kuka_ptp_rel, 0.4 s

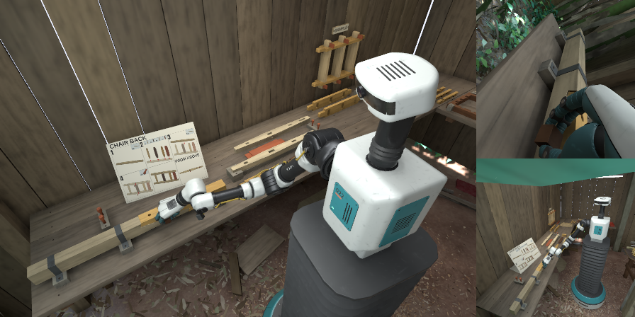R joints 7 31 86 15 -44 -12, 520 -480 67, 22 -39 -89, 97 17 16, 19, tips 18 30 124, 24 64 125, 7 64 126, -10 43 56, -22 42 50. Torso joints 408. Base. Camera 455 330 1019, -24 -72 -65, -93 37 -6

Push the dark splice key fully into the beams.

PTP_REL {A1 -0.48, A2 -0.57, A3 1.03, A4 -0.89, A5 -0.38, A6 0.55}
GRIP(23.5)
SET_thumb({thumb_x 0.3, thumb_y -34.3, thumb_z 13.1})
SET_index({index_x 1.3, index_y 20.6, index_z 6.3})
SET_middle({middle_x 1.9, middle_y 22.1, middle_z 8.8})
SET_base({forward 0.1, left -0.1, turn_left -0.05})
